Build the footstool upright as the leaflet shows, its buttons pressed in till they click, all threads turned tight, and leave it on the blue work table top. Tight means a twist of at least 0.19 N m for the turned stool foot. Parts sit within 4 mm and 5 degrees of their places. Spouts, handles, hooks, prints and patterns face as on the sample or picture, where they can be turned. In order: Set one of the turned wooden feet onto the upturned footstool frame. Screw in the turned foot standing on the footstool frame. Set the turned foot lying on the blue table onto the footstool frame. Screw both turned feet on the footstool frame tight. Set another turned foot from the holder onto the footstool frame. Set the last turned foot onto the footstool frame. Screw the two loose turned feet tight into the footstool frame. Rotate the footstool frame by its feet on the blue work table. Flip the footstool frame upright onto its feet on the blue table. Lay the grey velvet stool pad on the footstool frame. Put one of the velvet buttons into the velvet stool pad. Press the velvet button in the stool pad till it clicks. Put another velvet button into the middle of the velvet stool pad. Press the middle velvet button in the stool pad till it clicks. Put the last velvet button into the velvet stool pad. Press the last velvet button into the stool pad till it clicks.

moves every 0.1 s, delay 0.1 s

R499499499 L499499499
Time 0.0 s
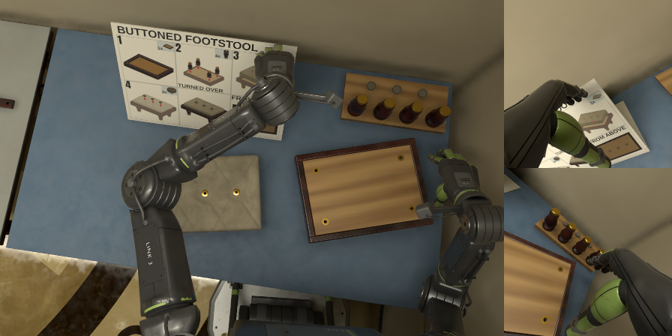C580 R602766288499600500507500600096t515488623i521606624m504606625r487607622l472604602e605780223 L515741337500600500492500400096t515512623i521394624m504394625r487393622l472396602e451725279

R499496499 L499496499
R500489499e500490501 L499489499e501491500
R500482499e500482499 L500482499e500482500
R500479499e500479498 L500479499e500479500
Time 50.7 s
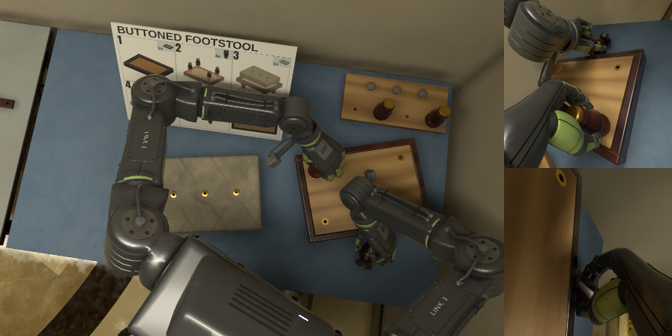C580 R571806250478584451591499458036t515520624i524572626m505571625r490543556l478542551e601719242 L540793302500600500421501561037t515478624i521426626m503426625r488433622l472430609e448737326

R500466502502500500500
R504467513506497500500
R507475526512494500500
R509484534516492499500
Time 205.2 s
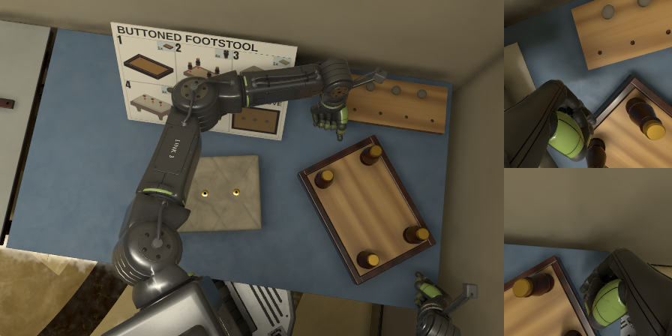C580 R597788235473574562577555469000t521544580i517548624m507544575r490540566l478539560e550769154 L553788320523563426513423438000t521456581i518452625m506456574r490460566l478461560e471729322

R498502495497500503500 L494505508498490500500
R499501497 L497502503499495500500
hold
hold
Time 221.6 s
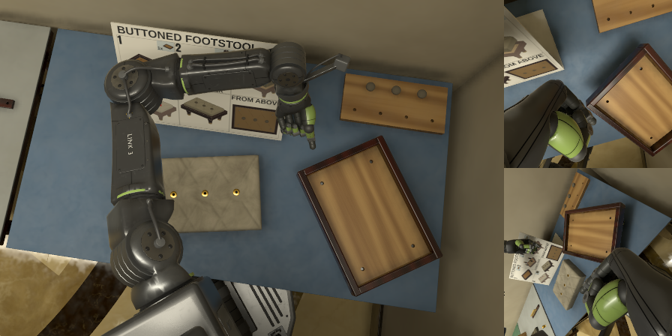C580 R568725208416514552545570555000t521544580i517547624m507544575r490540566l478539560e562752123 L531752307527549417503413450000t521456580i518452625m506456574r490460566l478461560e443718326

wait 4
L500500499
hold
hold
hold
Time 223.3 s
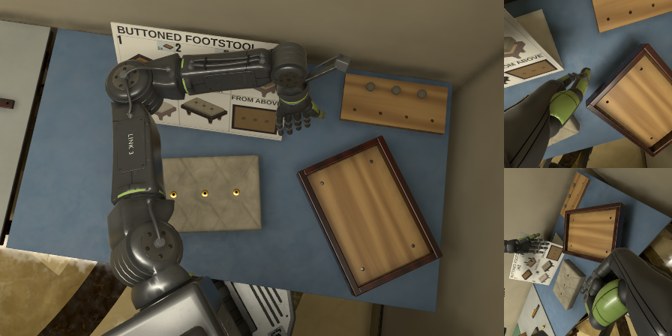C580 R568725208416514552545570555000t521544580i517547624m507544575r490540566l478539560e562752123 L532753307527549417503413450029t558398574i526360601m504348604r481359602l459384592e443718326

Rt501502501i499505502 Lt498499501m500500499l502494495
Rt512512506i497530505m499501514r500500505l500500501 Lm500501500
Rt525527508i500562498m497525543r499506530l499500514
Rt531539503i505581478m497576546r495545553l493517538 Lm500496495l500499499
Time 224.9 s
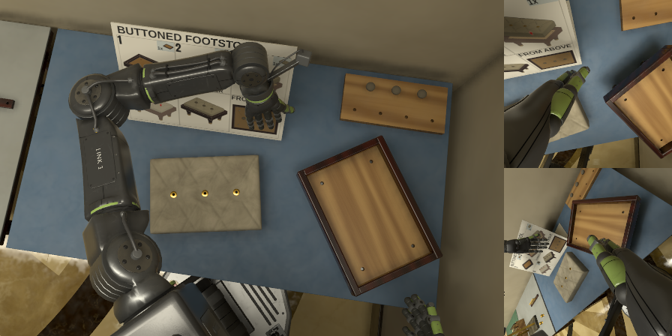C580 R562725215410514541538570561030t555604575i527644597m504653602r482644597l460622585e565752129 L513753309537549421509413451029t557397574i527356597m504350606r482355598l460377585e426718319

Lt498499500 B475493572
Lt499499500 B474492576
B474492577
B474492575
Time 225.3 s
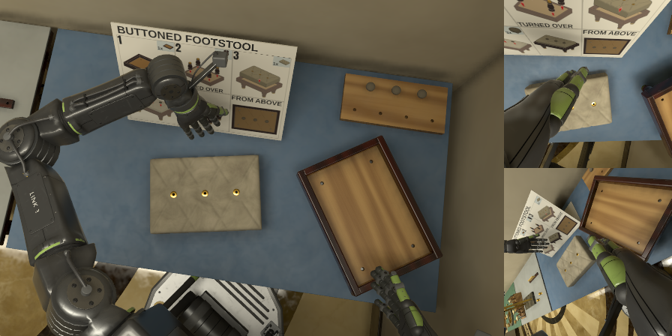C580 R548725226403514521524570568030t555604575i527644597m504653602r482644597l460622585e570752142 L480753307553549431520413454028t555396574i527356597m504350606r482355598l460377585e394718298

R501499499 Lt501501500 B475493572
B477494567
Lt500500501 B481495557
Lm500501500 B484496548
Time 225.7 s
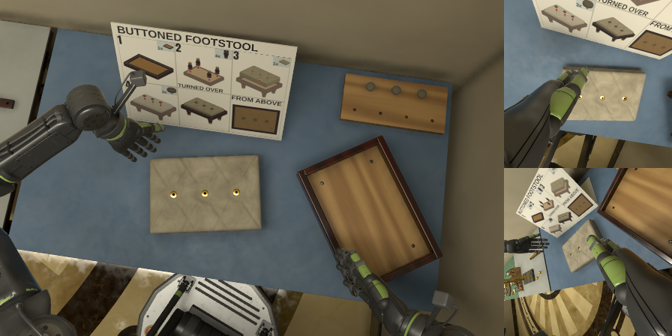C580 R533725233401514500510570571030t555604575i527644597m504653602r482644597l460622585e572752156 L450753298566549443529413459028t556396574i527356597m504350606r482355598l460377585e367718271

Lm500497496 B488497536
Lm500496495 B492498523
B496499510
hold
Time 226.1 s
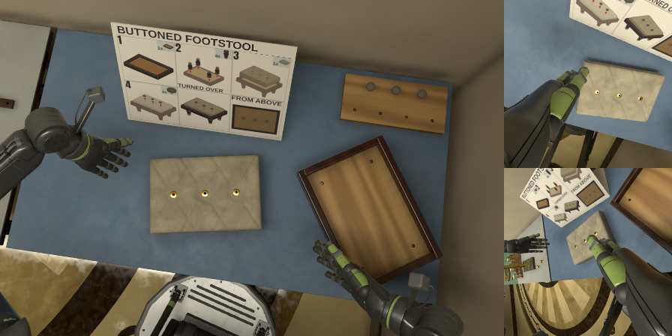C580 R526725235401514491503570572030t555604575i527644597m504653602r482644597l460622585e571752164 L437753292571549450532413462028t555396575i527356597m504350607r482355598l460377585e355718254

hold
Lm500501500
Lm500497496
hold
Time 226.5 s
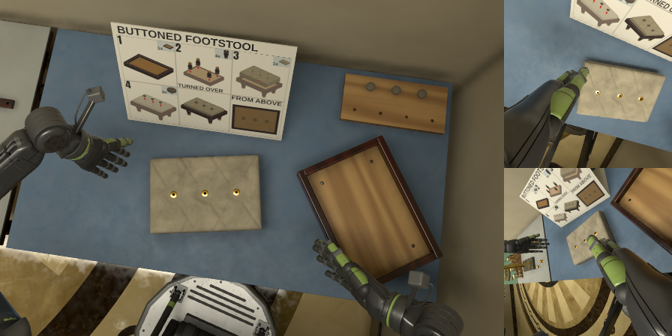C580 R526725235401514491503570572030t555604575i527644597m504653602r482644597l460622585e571752164 L437753292571549450533413462027t555396575i527356597m504351608r482355598l460377585e355718254

hold
hold
hold
R495505507497501498500 L501501498500497500500
R490512516493503496500 L501503497499494500500
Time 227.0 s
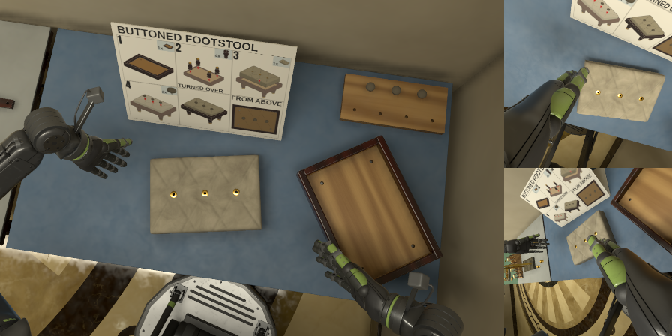C580 R526725235401514491503570572030t555604575i527644597m504653602r482644597l460622585e571752163 L437753292571549450533413462028t555396575i527356597m504350606r482355598l460377585e355718254

R484519525490505495500 L501505497498491500500
R481524532488506493500 L502507497498488500500
R479526536487506492500 L502508496498486500500
R479526536486507492500 L502508495498486500500
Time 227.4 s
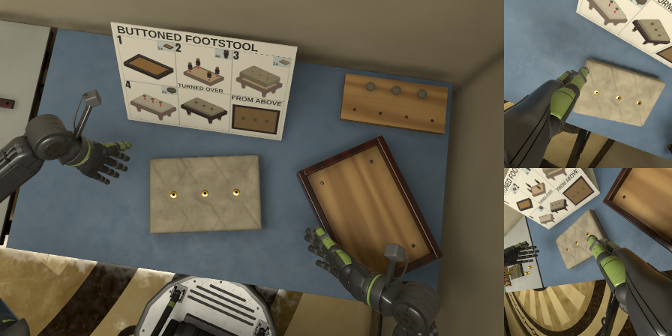C580 R520733245402520494512578561030t555604575i527644597m504653602r482644597l460622585e570751172 L438755291577548458537413468028t555396575i527356597m504350606r482355598l460377585e353718252

R479526535486507492500 L503508495498486499500
R479526535486507492500 L503508495498486499500
R479526535486507492500 L503508495498486500500
R480525536487507492500 L504508495497486500500
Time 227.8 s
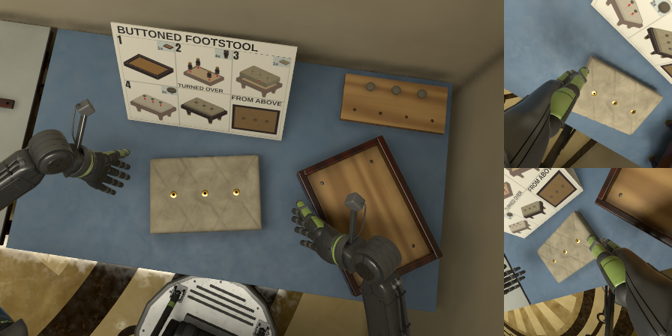C580 R510745262405530497526587541030t555604575i527644597m504653602r482644597l460622585e565749188 L439759290585546474542411480028t555396575i527356597m504350606r482355598l460377585e350717248

R480525536487507491500 L504508495497486500500
R480526535486506492500 L503508496498486500500
R479525535486506492500 L503507495498487500500
R481523533488506492500e475479536 L503506495498488500500
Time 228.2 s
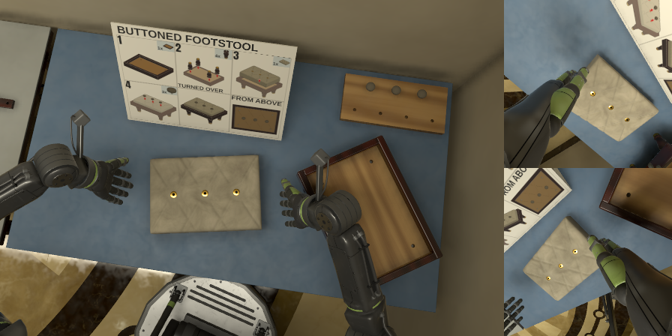C580 R501757278408540498539590519030t555604575i527644597m504653602r482644597l460622585e555745205 L441763290589545490544411492028t555396575i527356597m504350606r482355598l460377585e348716246

R485518525491505494500e484476528 L503504496499491500500
R491512517494504496500e489480519 L503503497499494500500
R496505508497503498500e493488511
R500501502 L501500498500499500500
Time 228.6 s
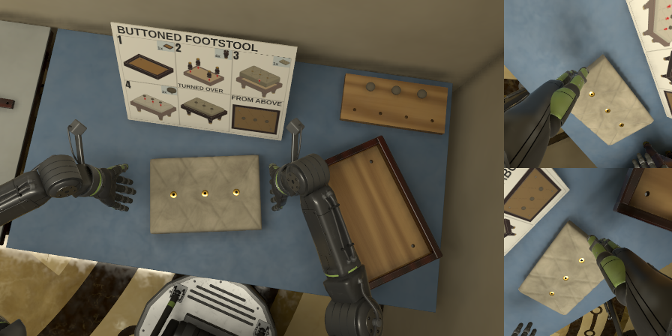C580 R493766289412548497548588503030t555604575i527644597m504653602r482644597l460622585e547736217 L442766289589545502545410501028t555396575i527356597m504350606r482355598l460377585e348716246

hold
hold
R500499498500500500500
hold
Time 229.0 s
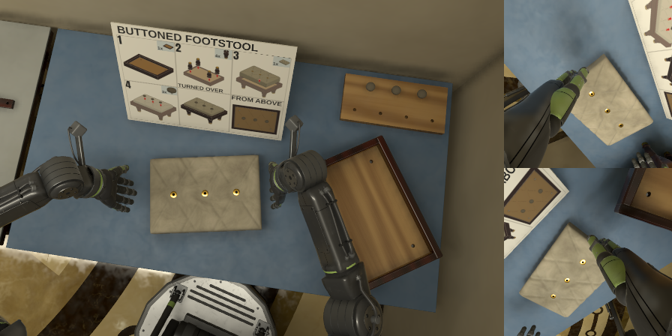C580 R493766290413548498548588502030t555604575i527644597m504653602r482644597l460622585e546735218 L442766289590545502544410501028t555396575i527356597m504350606r482355598l460377585e348716246

R500504499 L502504499
R499514500 L503513499
R497522501500499500500 L504522498500499500500
R497526502 L505527498
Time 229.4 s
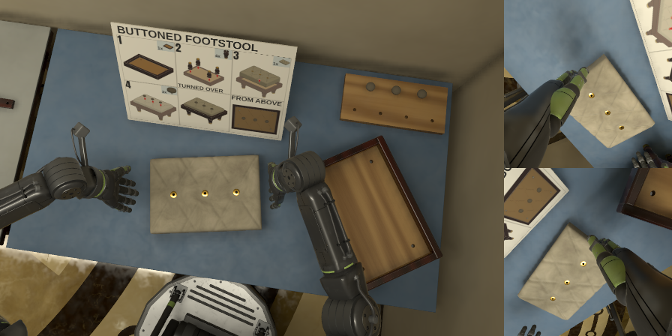C580 R493771291413548497548587502030t555604575i527644597m504653602r482644597l460622585e545736218 L443770289590545502545410501028t555396575i527356597m504350606r482355598l460377585e348717246

R497525501500499500500 L505527498
R497522499 L505522499
R495516498 L506516499
R491509498 L510510498
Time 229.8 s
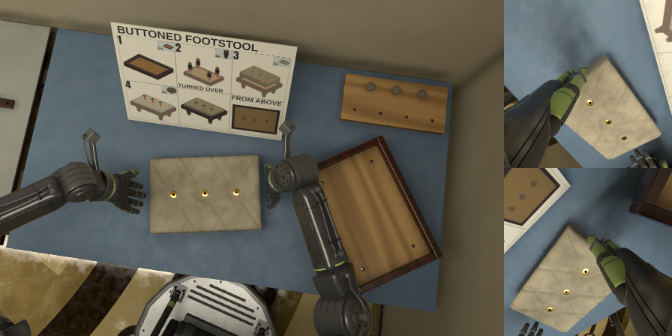C580 R491781291413548496548587502030t555604575i527644597m504653602r482644597l460622585e542740218 L445781289590544503544410502028t555396575i527356597m504350606r482355598l460377585e350723247

R488504499 L512504499
R487502499 L513501500
R489500498 L513500499m500498496
R487499498m501500500r500499502 L515500499
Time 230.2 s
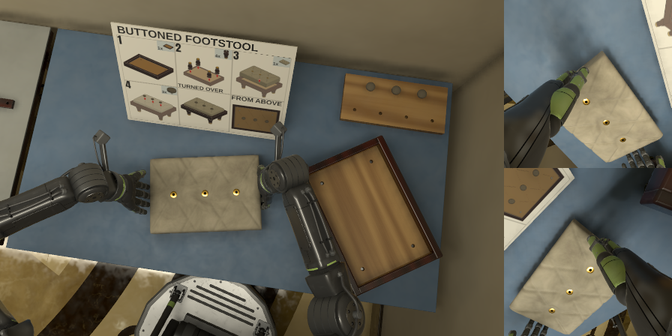C580 R487783291413549496549587502031t555604575i527645595m504655600r482646596l460622585e539741218 L449783289589546503546411502030t555396575i527356596m504347602r482355597l460377585e353727249

R487499498r500499502 L514499499m501503503r501501501
Ri500496505r500499502 L511499499i500502503m501501501
Ri500496505m500496505r500496505 L510499499501500496500i500503504m501504504r501503504
R493499498i500495506m500495506 Lm501504504r501504505
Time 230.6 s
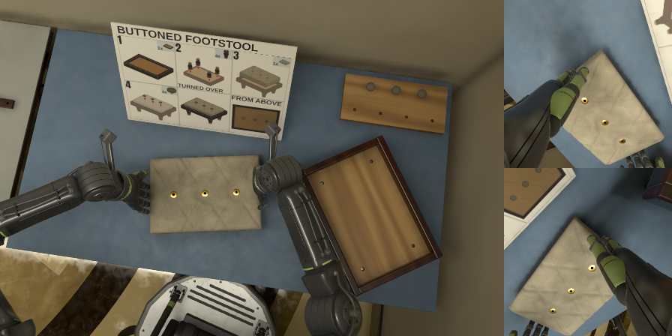C580 R485784291414552496552586501034t555604575i527648591m504658597r482649592l460622585e538741219 L451783289587549503549413502033t555396575i527354593m504344599r482352594l460377585e356728250

Ri500495507m500494507r500494508 Li500503503m502505504
Ri500494507m500494508r500494507 Li500503504
Ri500493508m500493508r500494508 Li500504505m502504502r501505506
R492494498i500493509m500492509r500492509 L507493498i500506507m502502501r501506507
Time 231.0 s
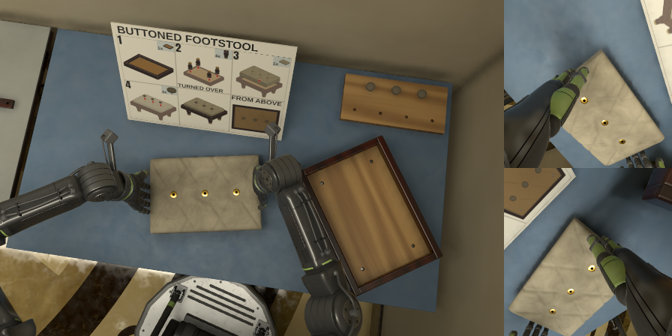C580 R485784291415552496552585501033t555604575i527647592m504657598r482648593l460622585e538741219 L451784289587549503549413502033t555396575i527353592m504344597r482352593l460377585e357729251

R492485498i500492509m501491509r500492510 L507484498i500508508m502507506r501507508
R492476499i500491510r500491509 L508476499i499508509m501505505
R493472499i500491510m500491509r500492509 L510471499i499508508m501505506r500508509
R495469500501501505500i500491509m500492508r500492508 L513468502501501495500i499509510m501504506r500509510
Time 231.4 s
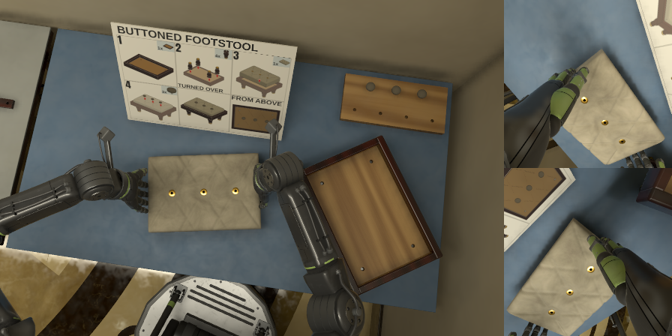C580 R486778292415552496552585501031t555604575i527645595m505654600r482646596l460622585e539740219 L451778290587549503549413502032t555396575i528354593m505345597r483352593l460377585e356727251

R498468502501502505500i500491509m500492508e503488506 L516468507500502494500m500505507
R501467507500503505500m500492509e503484507 L520467512500504494500i498510511m500506507r500509510
R504467509500504505500m500492509r500493507 L523466514500505494500m500506508r500510511e518499517
R505466510500504505500i500491509 L526465514501505495500i498510511r500510511
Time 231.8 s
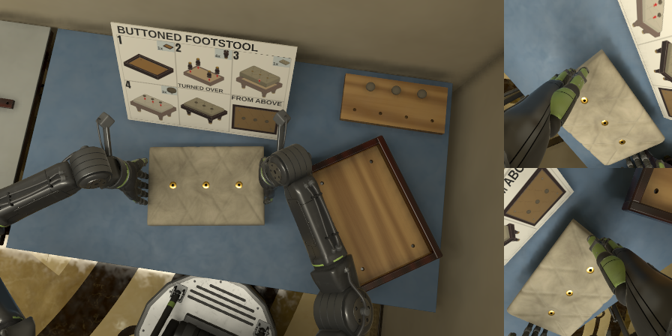C580 R489766294415552500552585499030t555604575i527644596m505654601r482645597l460622585e541734221 L454766294587549500549413500032t555396575i527354593m505345598r482352594l460377585e358725254

R505465510501504505500r500493508 L526465515501505495500i499510511m501506508r500511512
R505467510501504506500e501481506 L526466515500505494500i499509510m501505506r500512512
R505468508501505506500i500491510m500492508r500492508e504478506 L525467514500505494500i499509510m501506507
R503470508501504505500r500492508e502480504 L524470512500504494500i499510511m501507508r501512512
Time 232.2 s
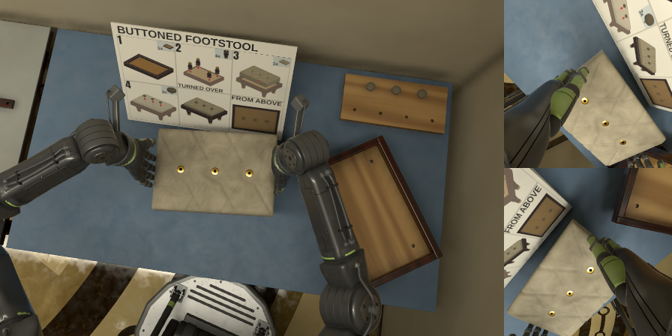C580 R496754299415552506552585495030t555604575i527644596m505654602r482646597l460622585e543726224 L460754301587550494550413497031t555396575i527355595m504345600r482354596l460377585e367724262

R499476506501503505500 L521476508500503494500i499510511
R494484504i499491509 L516484504500503493500i499510511r501512512
R491490501 Lm500507507
Li498509510m500507507
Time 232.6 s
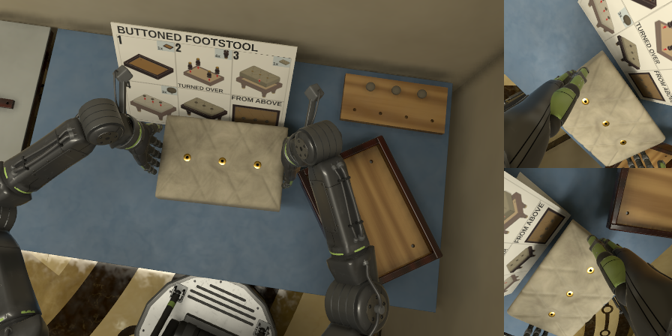C580 R500747302416553509552585493030t555604575i527644596m505653602r483645597l460622585e544718226 L464747306586549490549413495030t555396575i527356596m504346601r482355597l460377585e374721267

L511495495500500494500i498510510
Li498511510m501506507
Rr500492508 Li498512511m501507507
Ri499490510 Li499510509m501506507
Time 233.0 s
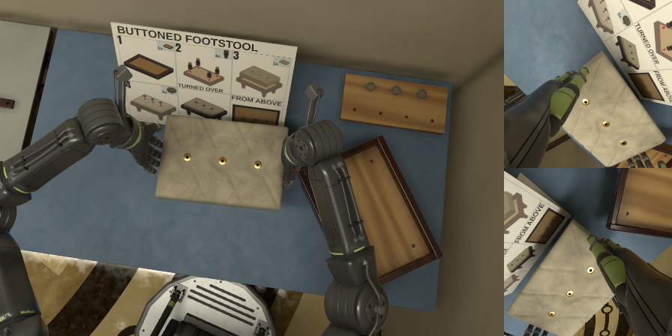C580 R500747302416553509553585493030t555604575i527644596m504653602r482645597l460622585e544718226 L464747306586550490549413495030t555396575i527357597m504347602r482355598l460377585e374721267

R488496498 B501500494
Rm499492508r500491509 B501499482
B502498467
R490497499 B503498455
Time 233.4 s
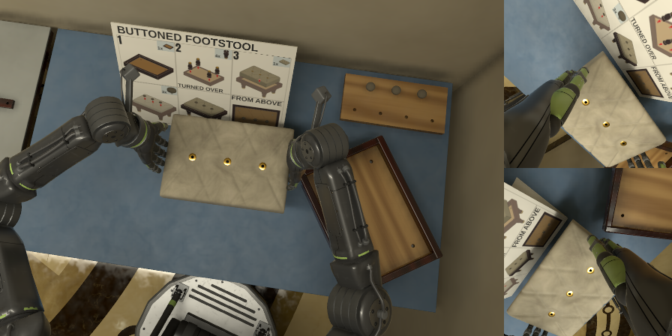C580 R504747301416553512553585491030t555604575i527644596m504653602r482645597l460622585e546718224 L468747306586550487549413493029t555396575i527357597m504347602r482356598l460377585e377721269

B504498444
Lm501506506r501510510 B505497435
Ri500490510m500493508 B505496428
Rr500491509 B505496425
